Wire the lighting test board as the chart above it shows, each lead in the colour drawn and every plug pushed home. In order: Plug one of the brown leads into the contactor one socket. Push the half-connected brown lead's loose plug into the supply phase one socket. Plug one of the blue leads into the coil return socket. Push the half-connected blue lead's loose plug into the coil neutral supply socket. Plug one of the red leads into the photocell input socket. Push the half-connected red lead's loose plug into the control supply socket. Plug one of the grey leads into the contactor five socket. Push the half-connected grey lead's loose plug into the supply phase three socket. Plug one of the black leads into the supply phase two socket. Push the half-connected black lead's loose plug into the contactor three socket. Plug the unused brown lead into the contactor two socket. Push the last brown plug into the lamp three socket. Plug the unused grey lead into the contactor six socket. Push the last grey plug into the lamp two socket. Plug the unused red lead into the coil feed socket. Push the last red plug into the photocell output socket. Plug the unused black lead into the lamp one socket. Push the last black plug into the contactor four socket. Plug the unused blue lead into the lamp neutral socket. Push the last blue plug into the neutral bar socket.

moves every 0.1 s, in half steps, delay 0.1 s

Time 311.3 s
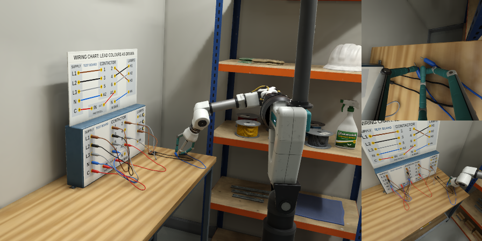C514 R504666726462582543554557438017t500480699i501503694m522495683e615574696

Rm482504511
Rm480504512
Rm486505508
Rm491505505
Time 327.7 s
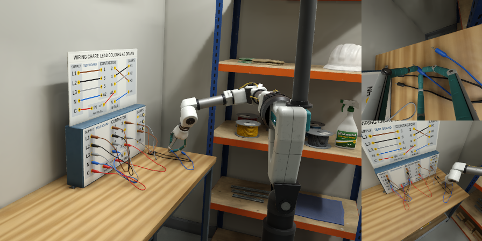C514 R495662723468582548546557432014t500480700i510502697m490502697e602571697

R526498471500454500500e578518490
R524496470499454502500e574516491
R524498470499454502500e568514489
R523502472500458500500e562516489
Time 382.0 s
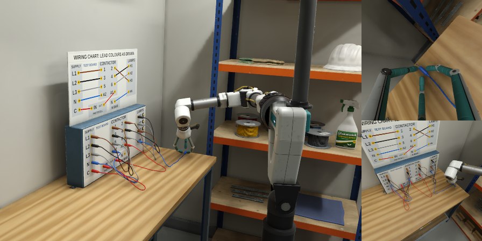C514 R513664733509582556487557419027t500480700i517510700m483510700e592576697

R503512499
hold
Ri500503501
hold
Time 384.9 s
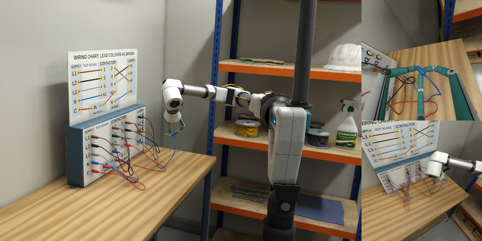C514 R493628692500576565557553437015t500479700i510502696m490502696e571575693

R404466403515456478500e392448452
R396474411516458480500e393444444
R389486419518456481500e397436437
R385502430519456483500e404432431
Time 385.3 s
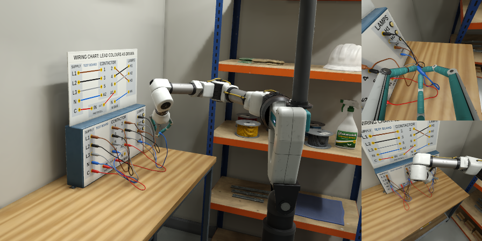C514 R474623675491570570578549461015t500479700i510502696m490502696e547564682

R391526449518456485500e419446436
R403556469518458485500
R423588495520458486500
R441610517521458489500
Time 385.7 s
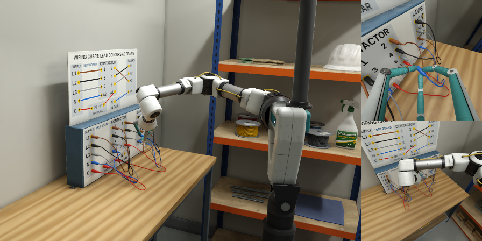C514 R456630669480564574589544486015t500479700i510502696m490502696e535559672

R459624536523462489500
R472626547522468491500
R481610553520480492500
R486588550515488493500
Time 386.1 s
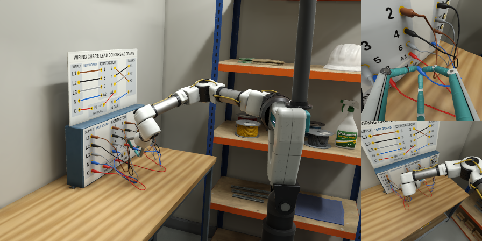C514 R450647675471557577592539506015t500479700i510502696m490502696e533565671

R486552538
R487526523
R488506510
R490500505
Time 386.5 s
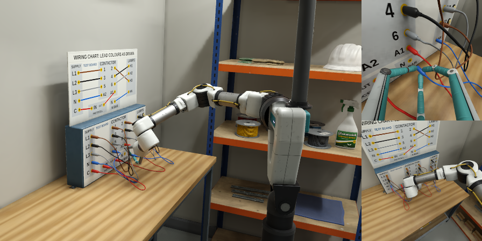C514 R447656682470553579593536511015t500479700i510502696m490502696e532571670

hold
hold
R499496497
hold
R501496498
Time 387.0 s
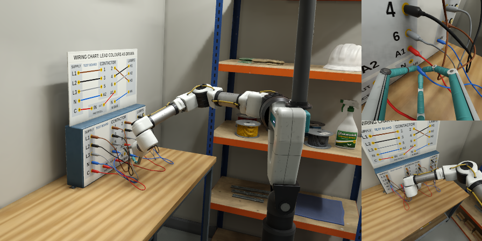C514 R445657682469553579592536511015t500479700i510502696m490502696e531571669

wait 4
R503496499
hold
hold
R497494503501496498500e500492500
R491490507499492496500
R486490510
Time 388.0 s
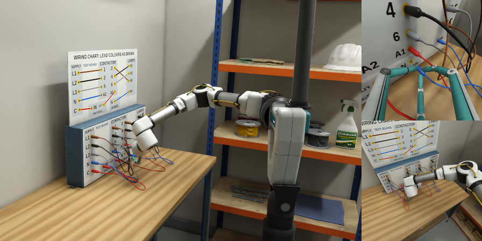C514 R445656683469553579592536512015t500479700i510502696m490502696e531571669

R486494508
R485496505
R484496503500498500500
R485494501
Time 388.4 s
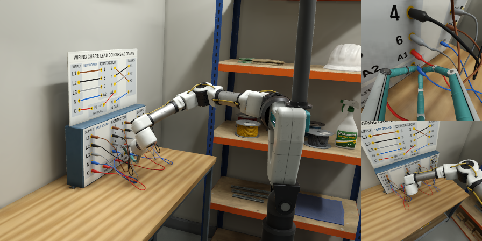C514 R443656684468554578593535514015t500479700i510503696m490502696e531570669

R485494501
R487494500
hold
hold
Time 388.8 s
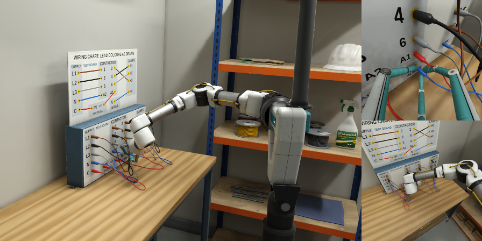C514 R441655685468554577593535515017t500479700i510506697m490506697e530570669

hold
hold
Ri486491496m515491496
Ri478487489m522487489
hold
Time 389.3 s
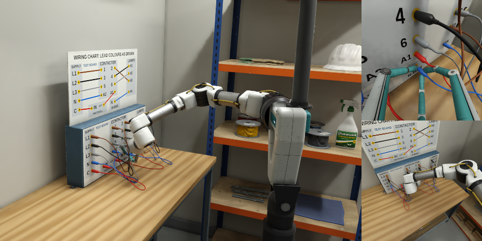C514 R440655685467554577593535515015t500479700i510504697m490503697e530570668

Ri478491489m522491489
Ri479494491m522495491
hold
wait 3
R496496499
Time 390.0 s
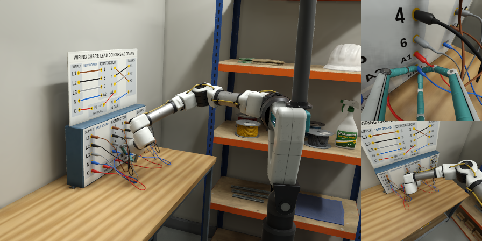C514 R440656685467554577593535515014t500479700i509502696m490501696e530570669

R494496500
hold
hold
R496496501
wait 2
R500496500i511510504m490510504
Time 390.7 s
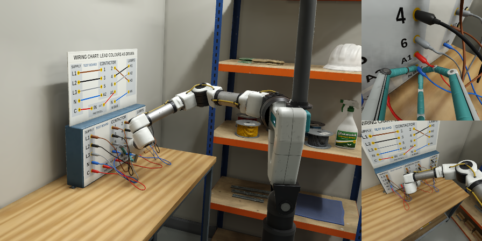C514 R440656685467554577593535515015t500479700i509503696m490502696e530570668

R503496499i513511505m488512505
R507498498i515512505m487512505
R514500497i511507503m495504502
R518500496500502500500i506503501m501498499
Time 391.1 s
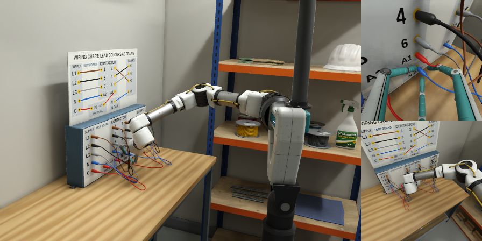C514 R440656685467554577593535515038t500479700i523515701m478515701e531570669

R521500495501504503500i502500500m503496499
R522500493502506505500i500499500m503497499
R522500493502506505500i498498499
R517498495503506503500i495496499
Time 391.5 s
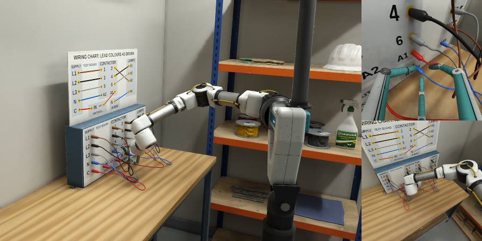C514 R443656685468553578592536513036t500478700i525515701m481511700e531570669

R511498498i495496499
Ri496497499
Rt500501499
hold
hold
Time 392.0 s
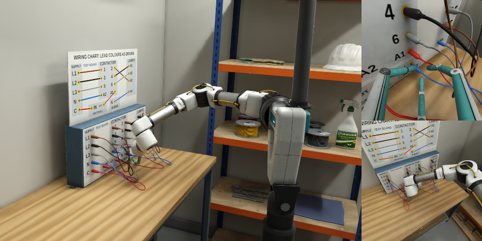C514 R445656684469552580592537512031t500478699i519511700m481511700e531571669

R501498496
R499500496
hold
R501500496t500502500
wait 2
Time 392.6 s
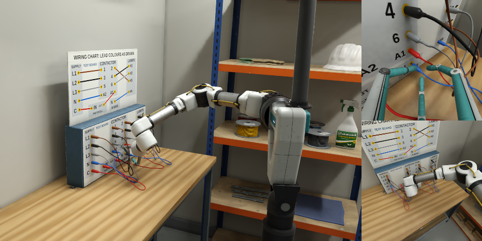C514 R445657684469552580592537512031t500478699i519511700m481511700e531571669

hold
Rt500501500i488494500m511494500
Ri483490497m518490496
Ri483490496m517490496
hold
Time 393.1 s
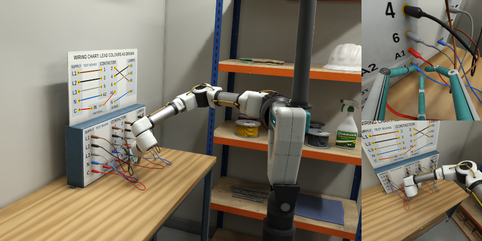C514 R445657684469552580592537512012t500478699i507504698m493504698e531571669

hold
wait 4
R493496502
R484496503
R477496504
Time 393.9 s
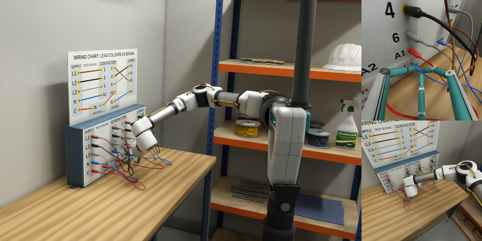C514 R445657684469552580592537512012t500478700i507503698m493503698e531571669

R474496507
R476496508
R483496506i492492497m508492497
Ri487484494m513485494
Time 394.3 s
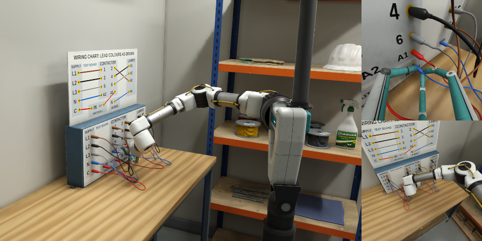C514 R442656684470552580592536511013t500480699i506507698m494507698e529572667

Ri485479492m516480491
Ri486476491m516477489
Ri485475489m516476488
Ri483477488m517479488
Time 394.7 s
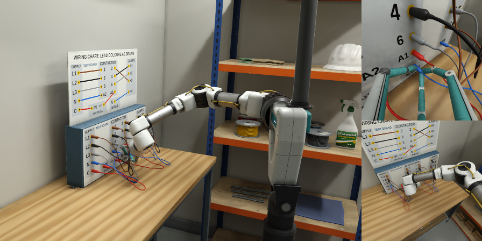C514 R442656685470552580593536511010t500476700i505502698m495502698e529572667

hold
hold
R485496505
hold
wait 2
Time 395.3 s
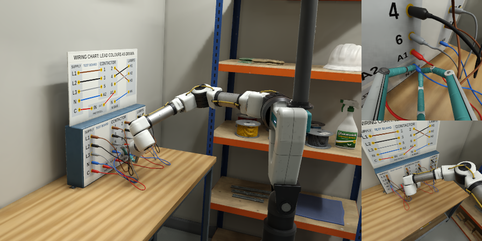C514 R442657685470552580592536511011t500475700i505500697m495500697e529572667

hold
R488496504t500507500i515512503m486512503
R493496502i517514503m483514503
R498496499t500508499i519514502m482515502
R514498497i508505501m493506501
R519496494i499498500m502498500
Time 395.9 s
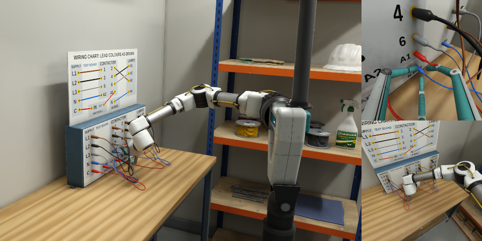C514 R441656685469552579592537512034t500481700i522514700m478514700e529572668

R521492489498500499500i495496500m505496500
R529476472493500502500m504496500
R539454452488500504500
R546428434480500508500t500499500
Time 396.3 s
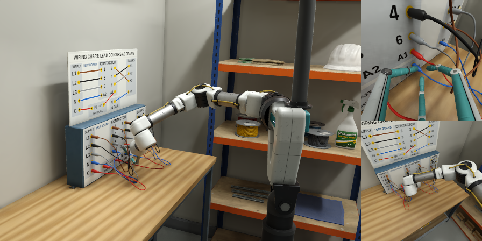C514 R444655683469553578592538511025t500483699i518510700m482510700e532570670

R551408425472500511500t500497501
R559398426470500512500
R573398435467502514500t500498500e571452551
R593412451465502513500
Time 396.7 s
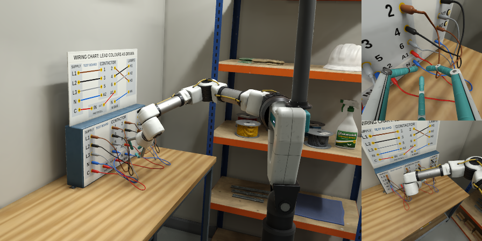C514 R452642671465562570589544506027t500481700i518510700m483510700e541562677

R612426467466502511500
R628442483466500511500
R636454495468500512500
R639464500467500514500
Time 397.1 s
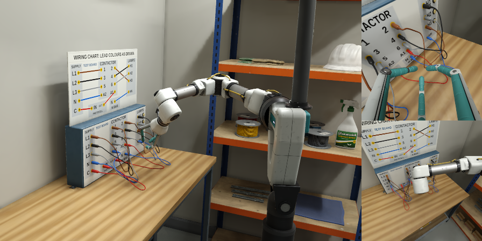C514 R470631665460572557586551496027t500480699i518510700m483510700e561560689

R638468502468500512500
R620470497472500511500
R598472493478500507500
R563482491
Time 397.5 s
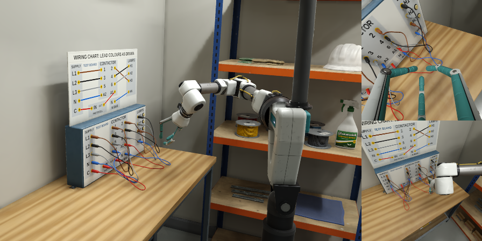C514 R488627665455577545583555488027t500480699i518510700m483510700e582564696

hold
hold
hold
hold
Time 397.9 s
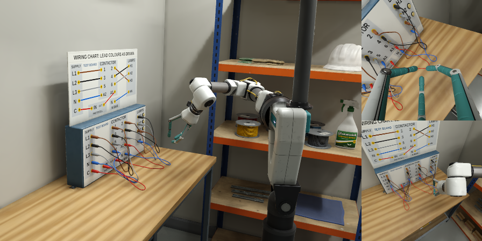C514 R496625664454579541582556485027t500480699i518510700m483510700e591566697

Rt500480501i518510501m483510501
Rt500471504i525514504m475515504
Rt500471503i525514503m475515503
Rt500471500i525515500m475514500
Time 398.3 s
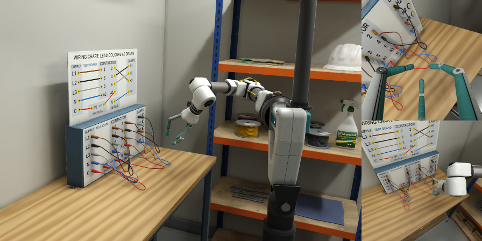C514 R496625664454579541582555485061t500462701i532518701m469518702e591566697

Rt500477497i520512497m480512497
Rt500481497i518510496m482511496
hold
hold
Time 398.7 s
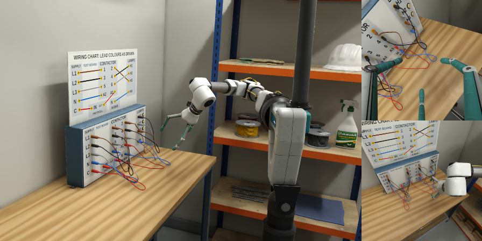C514 R496625664454579541582555485124t500430700i559534701m441534701e591566697

Ri501501500
Rm499500500
hold
hold
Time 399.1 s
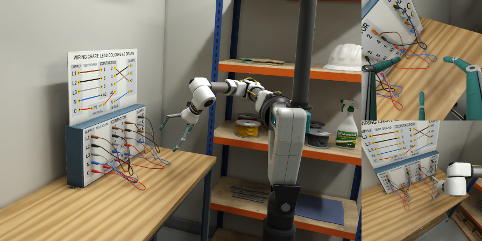C514 R496625664454579541582555485134t500426700i564537699m436537699e591566697

hold
hold
hold
hold
